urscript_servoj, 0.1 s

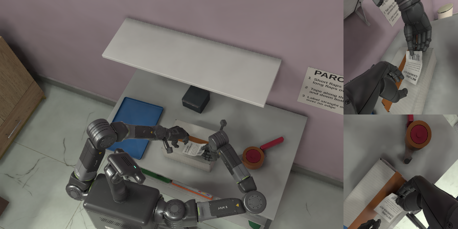R joints 89 68 -69 116 -82 91 -40, 440 -240 135, 6 76 -64, 0 -65 -76, 0, tips 15 40 124, 21 53 125, 4 50 126, -13 47 122, -27 49 109. L joints 160 -19 -146 107 47 3 129, 438 -120 138, -2 -3 -100, -73 69 0, 26, tips 15 -26 124, 21 -67 125, 4 -67 125, -12 -68 121, -28 -69 110. Torso joints 183. Base. Camera -293 -512 1856, 44 25 -86, 30 -95 -11
servoj([1.5606, 1.1882, -1.2042, 2.0196, -1.4317, 1.5851, -0.6960]) # right
rq_move(255) # right
set_thumb([0.015, 0.040, 0.124]) # right
set_index([0.021, 0.053, 0.125]) # right
set_middle([0.004, 0.050, 0.126]) # right
set_ring([-0.013, 0.047, 0.122]) # right
set_little([-0.027, 0.049, 0.109]) # right
servoj([2.7965, -0.3248, -2.5396, 1.8610, 0.8178, 0.0604, 2.2528]) # left
rq_move(186) # left
set_thumb([0.015, -0.026, 0.124]) # left
set_index([0.021, -0.067, 0.125]) # left
set_middle([0.004, -0.067, 0.125]) # left
set_ring([-0.012, -0.068, 0.121]) # left
set_little([-0.028, -0.069, 0.110]) # left
set_torso([0.183])
set_base([0.000, 0.000, 0.0000])

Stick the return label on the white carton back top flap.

servoj([1.5604, 1.1896, -1.2042, 2.0198, -1.4314, 1.5845, -0.6974]) # right
set_thumb([0.015, 0.046, 0.122]) # right
set_index([0.021, 0.049, 0.124]) # right
set_middle([0.004, 0.048, 0.125]) # right
servoj([2.7908, -0.3181, -2.5327, 1.8633, 0.8171, 0.0502, 2.2506]) # left
rq_move(185) # left
set_little([-0.028, -0.070, 0.110]) # left
set_base([0.000, 0.000, 0.0002])
